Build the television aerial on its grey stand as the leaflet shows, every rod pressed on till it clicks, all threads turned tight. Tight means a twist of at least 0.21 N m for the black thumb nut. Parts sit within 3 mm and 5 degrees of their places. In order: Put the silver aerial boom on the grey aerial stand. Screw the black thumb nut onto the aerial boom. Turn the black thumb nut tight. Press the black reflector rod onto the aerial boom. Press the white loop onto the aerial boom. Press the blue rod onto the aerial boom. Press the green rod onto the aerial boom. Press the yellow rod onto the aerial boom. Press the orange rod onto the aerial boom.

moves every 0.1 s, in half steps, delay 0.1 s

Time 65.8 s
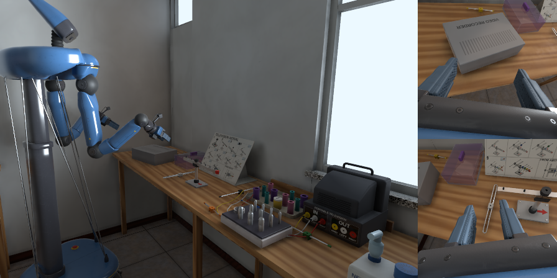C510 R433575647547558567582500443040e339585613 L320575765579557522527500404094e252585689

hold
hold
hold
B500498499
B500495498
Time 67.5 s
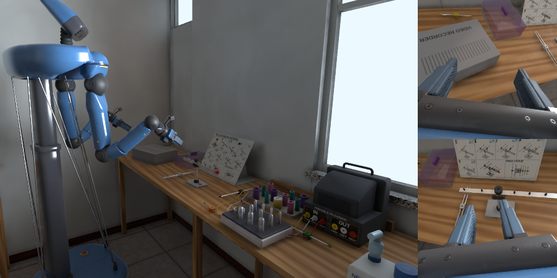C510 R456575619551557564578500438040e360585591 L351575744580557517521500402094e278585672

B502452486
B502450485
B502448484
B502446484
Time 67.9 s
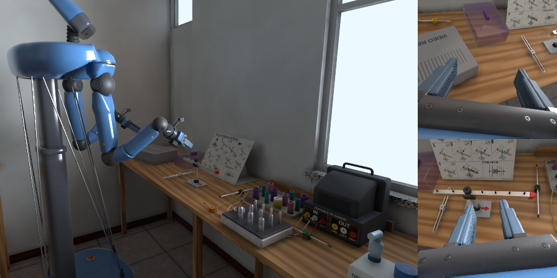C510 R472575598554557562575500434040e375585575 L373575727581557513517500401094e297585659

B502444483
B502442482
B503441482
B503439482
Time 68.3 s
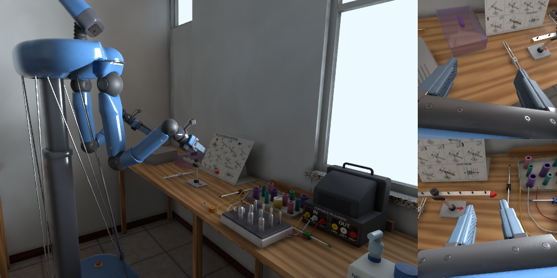C510 R489575573557557559572500430040e391585555 L397575707581557509511500401094e318585643

B502438481
B502437481
B503437481
B503436481
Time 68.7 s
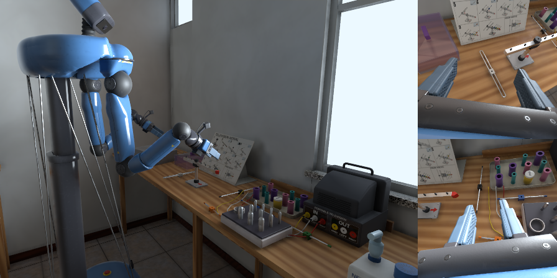C510 R507575544560557556568500426040e408585531 L423575683582557504506500400094e340585623

B502436481
B502436481
B502436480
B503436480
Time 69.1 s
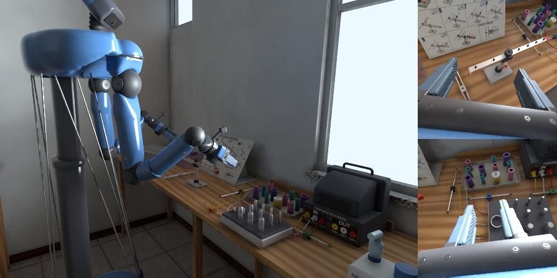C510 R522575517563557552564500423040e424585506 L445575660582558500501500400094e361585602

B503437481
B503438482
B502439482
B502440482
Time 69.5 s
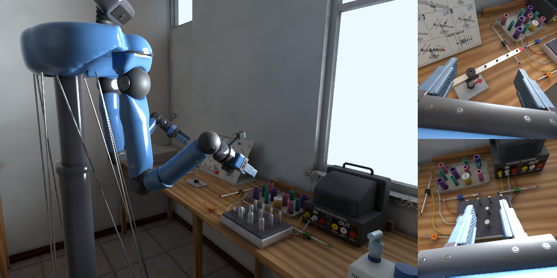C510 R538575481566557548559500419040e438585480 L471575629582558495494500400094e381585580

B502441482
B502443482
B502445483
B502447484
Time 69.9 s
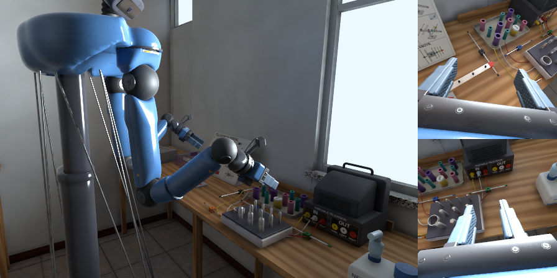C510 R550575451569557544554500416040e450585456 L491575602581557490488500401094e399585558

B503449485
B503452485
B502454486
B501456487
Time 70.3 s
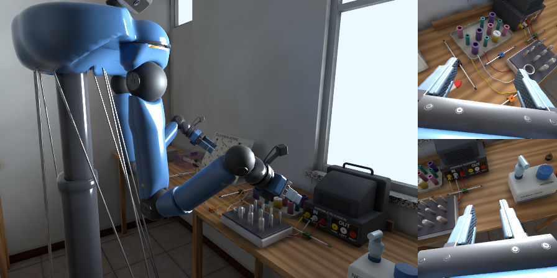C510 R559575424571557541550500413040e460585434 L507575578581557486484500401094e413585539

R497498500 B502459488
B502462489
B502466489
B501469490
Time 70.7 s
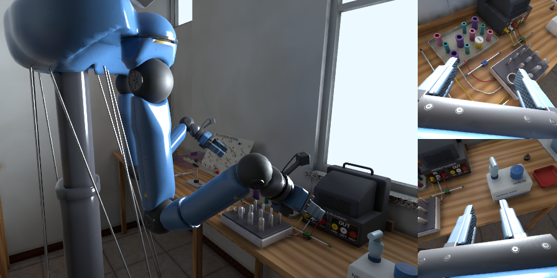C510 R565575402572557538547500412040e466585415 L519575558580557483480500402094e424585522

B501472492
B501475493
B501478493
B501482494
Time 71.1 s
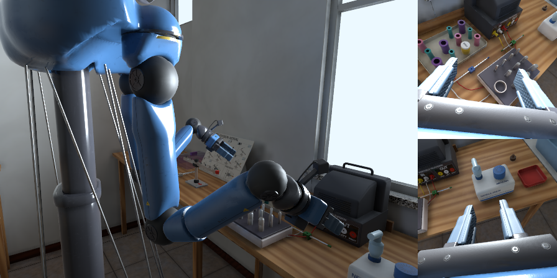C510 R569575387573557536544500410040e470585403 L527575544580558481477500403094e431585511

B501486496
B501490497
B501493498
hold
